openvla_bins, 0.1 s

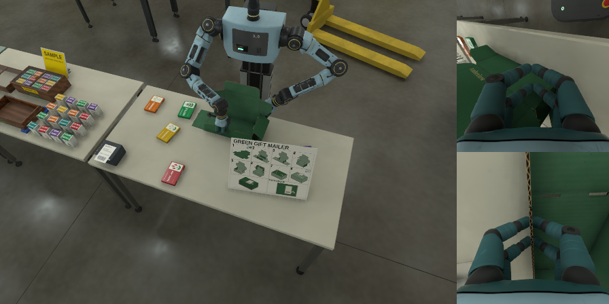R -33 -129 1706, 5 56 83, 39 -78 50, 0, tips 18 -8 127, 19 4 126, -19 5 126, -19 -8 127. L 191 -241 1753, -61 37 70, 74 59 33, 0, tips 18 4 130, 19 -9 130, -19 -6 130, -19 8 131. Base. Camera 2190, -4 -56 -83

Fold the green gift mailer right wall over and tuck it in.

128 128 128 128 128 128 0 128 128 128 128 128 128 128 128 128 128 128 128 142 132 125 130 128 127 0 128 128 128 128 128 128 128 127 128 128 128 128 128 128 128
